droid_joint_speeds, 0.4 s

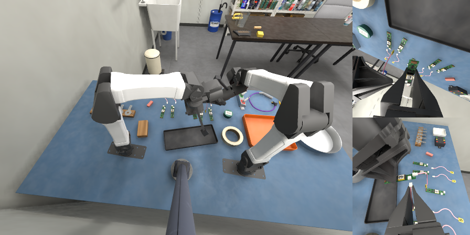R joints 16 8 108 58 39 83, 317 -58 167, -16 77 -62, 92 34 19, 7. L joints 66 10 91 63 120 81, 255 -27 141, 55 -2 -84, -27 94 -19, 19. Camera -92 11 631, 53 8 -84, 15 -99 0

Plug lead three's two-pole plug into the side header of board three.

[0.00, 0.00, 0.01, -0.02, -0.01, 0.00, 1.00, 0.00, 0.00, 0.00, 0.01, 0.04, 0.08, 0.88]
